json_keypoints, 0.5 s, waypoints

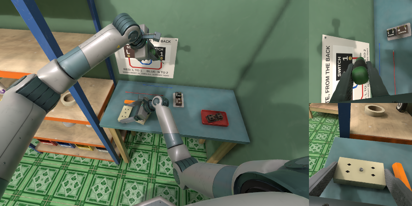R 677 -9 19, 40 71 -58, 87 -49 0, 109. L 739 -210 344, 47 -51 -72, -75 20 -63, 29. Base. Head -17 49. Camera 131 -23 723, 62 -19 -76, -29 -96 0
{"right": {"points": [629.1, -94.2, 89.0, 620.3, 22.5, 19.2, 733.2, -40.2, 19.7]}, "left": {"points": [682.7, -148.8, 430.6, 721.3, -204.9, 328.9, 757.6, -214.8, 359.8]}, "base": [0.0, 0.0, 0.000], "head": [-0.298, 0.860]}

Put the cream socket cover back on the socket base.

{"right": {"points": [623.6, -103.3, 133.2, 621.7, 11.1, 63.5, 724.5, -49.2, 63.6]}, "left": {"points": [667.5, -136.5, 432.2, 694.2, -176.7, 320.7, 726.3, -188.1, 339.2]}}
